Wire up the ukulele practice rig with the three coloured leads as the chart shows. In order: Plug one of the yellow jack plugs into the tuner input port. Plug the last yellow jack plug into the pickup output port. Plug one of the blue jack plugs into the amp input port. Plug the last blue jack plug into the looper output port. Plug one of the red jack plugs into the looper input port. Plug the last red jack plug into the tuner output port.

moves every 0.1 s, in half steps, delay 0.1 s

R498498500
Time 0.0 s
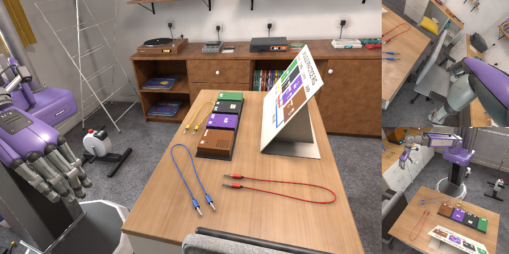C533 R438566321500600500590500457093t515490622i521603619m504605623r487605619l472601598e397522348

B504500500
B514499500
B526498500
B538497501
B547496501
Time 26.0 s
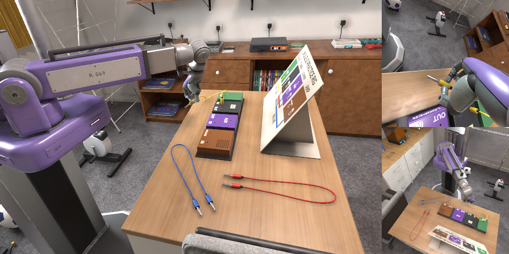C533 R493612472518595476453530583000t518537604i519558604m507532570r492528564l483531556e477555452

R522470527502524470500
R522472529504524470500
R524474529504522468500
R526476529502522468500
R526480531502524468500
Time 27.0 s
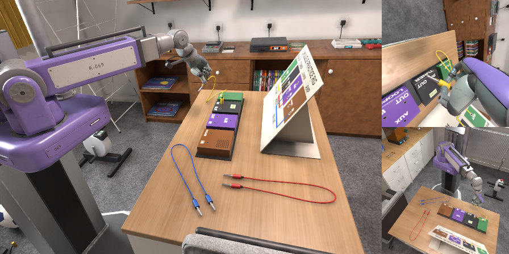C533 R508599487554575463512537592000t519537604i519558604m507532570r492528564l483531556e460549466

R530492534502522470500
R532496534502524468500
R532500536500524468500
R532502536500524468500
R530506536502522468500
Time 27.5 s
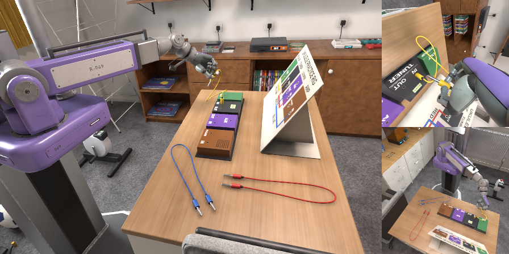C533 R517597497563560451541528587000t519537604i519558604m507532570r492528564l483531556e458555480

R530510536502522468500
R532516534502524468500
R532522532500524468500t502521483i504482487
R530530532500522470500
R528544530500520474500
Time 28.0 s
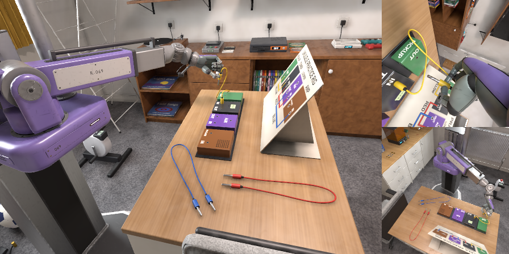C533 R526599506565542437565511575000t519537604i519558604m507532570r492528564l483531556e460568497

R526552525501516478500
R515550515501508486500
R506540506
R502522500
Rt501516487i503486491r500500498
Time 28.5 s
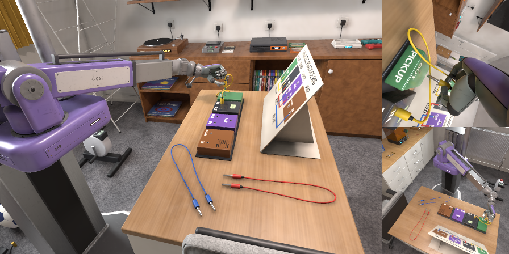C533 R531611511564533430574500567000t519537604i519558604m507532570r492528564l483531556e464585507

R500500498t501512491i502490495m500500499l500500499
Rt501510492i502492496l501500500
hold
Rt500509493i501490495l501500501
hold
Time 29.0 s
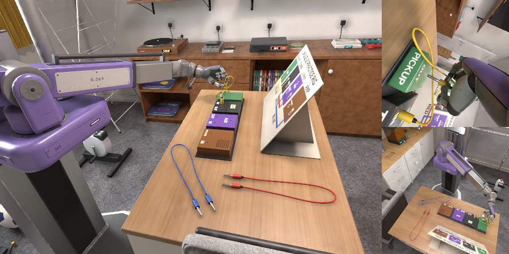C533 R531612511564533430574500567000t519537603i520560605m507532569r492528563l483531555e464586507

hold
R498504496
R498508494
R500510496
R500512498
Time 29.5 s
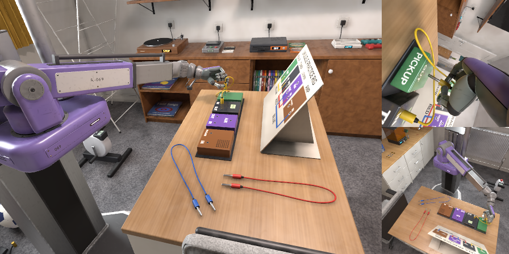C533 R531613511564533430574500567000t519537603i518560605m507532569r492528563l483531555e464587507

R500510498
R498506498
R498504500
R496504502
hold
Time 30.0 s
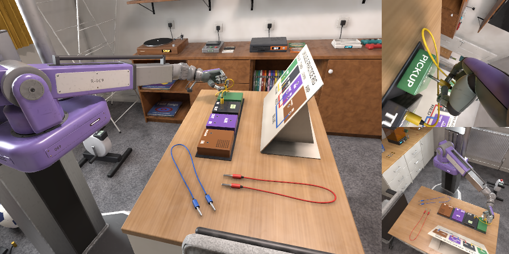C533 R531616511564533430574500567000t519537603i518560605m507532569r492528563l483531555e464589507

R498500500
hold
hold
R498504500t500509494i502489493m500500501l500500502
R498512500
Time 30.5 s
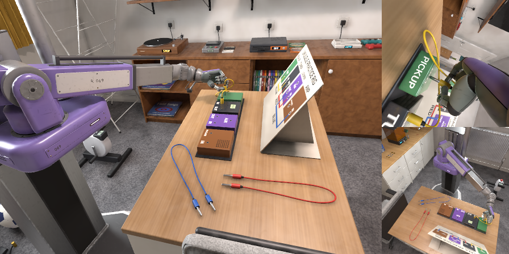C533 R531617511564533430574500567000t519537603i518560605m507532569r492528563l483531555e463590508

R498518500
R500522500t501510493i503488493
R500526498t502512492i503486491
R500524496t502514491i503484490
R500524496t503517490i500483488r499501499
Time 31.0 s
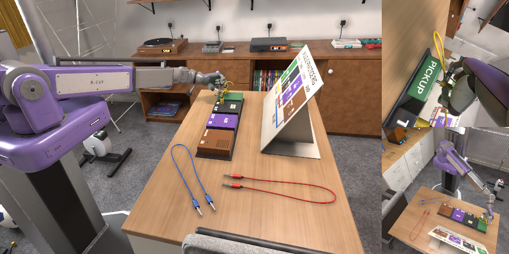C533 R531621512564533430574499567000t516537603i522558603m507532570r492528563l483531556e463593508

R502524496t504519488i503482487
R502520496t505521485i505480485
Rr500500499
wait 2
R502508496
R502510498
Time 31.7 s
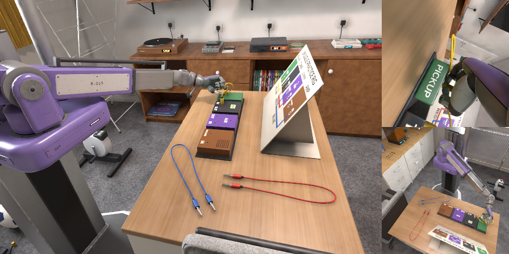C533 R530624512564533430574500568000t515537604i519558603m507532570r492529564l483531556e463596508

hold
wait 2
R502502496t505519486i504482487m500501502r500500501l501500502
R502500496t504510493i502492494m500500505r500500504l500501504
Rt502498499i499504500m500502510r499501510l500501510
R500500498t501493500i498509502m499503514r499501508l499501513
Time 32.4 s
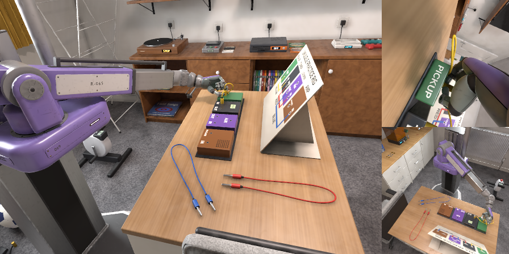C533 R530625512564533430574500568000t516537604i519558603m507532572r492529566l483531558e463597508

R500500498t501491501i498510503m499504512
Rt501492501i498508503r500501503l500500505
Rt501498500i499505501r500501503l501501502
hold
Rr500501502l501501501
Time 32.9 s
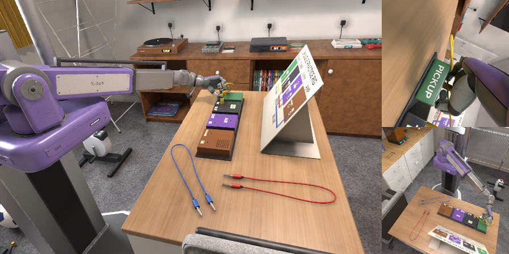C533 R531625512564533430574500567010t518528605i517568606m506536586r492530576l481531570e463597508

hold
Ri500499500
R502486498
R504462496i500498500
R504456494t499502500i500497500
R502474496t500504500i501495499
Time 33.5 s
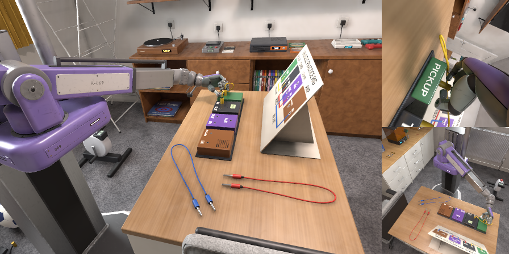C533 R531621512564533430574500568009t518529604i517568606m506536587r492531578l482532570e464594508

Ri501495499
Ri501495499
Rt500502500i501495499
Ri501495499
Rt500502500i501495499
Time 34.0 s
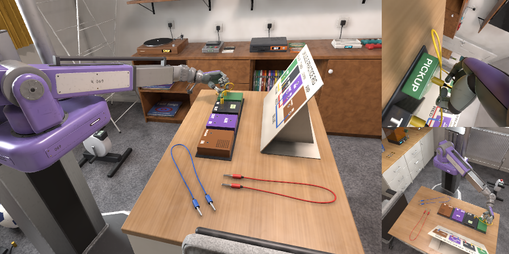C533 R531618511564533430574500567001t518533604i519561604m506536587r492531578l482532570e464591508

Rt500503500i500495499
Rt500504500i500496499
Rt500504500i499500500
Rt500501499i500499499
Rt501507495i502492495m500499498r500499498l501500499
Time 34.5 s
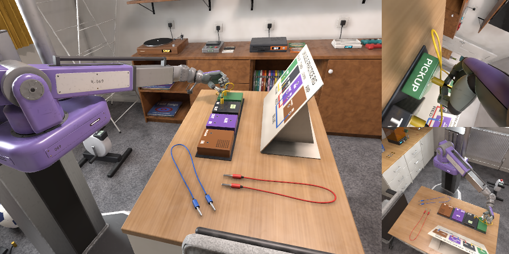C533 R531618511564533430574500567000t517537605i519556604m506536587r492531578l482532570e464591508

Rt502514489i504485489m500498496r500499496l501499496
Rt503518488i504483487m500498496l502499496
Rt502515490i503485489m500498496r500499496l502499496
Rt502516490m500498496r500499496l502500496
Rt503518487i504484487m500499496r500499496l501499496
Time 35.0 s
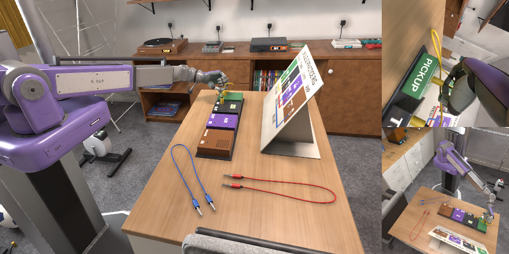C533 R531618511564533430574500567000t518539603i520553602m506534582r492530574l483531566e464591508

Rt503520485i504482485m501499496r500499496l501499496
Rt503520485m501499496r500499496l501499496
R500500498t503519487i504484487m500499496r500499496
R500506498t503519486i504483486m500499496r500499496
R500510498
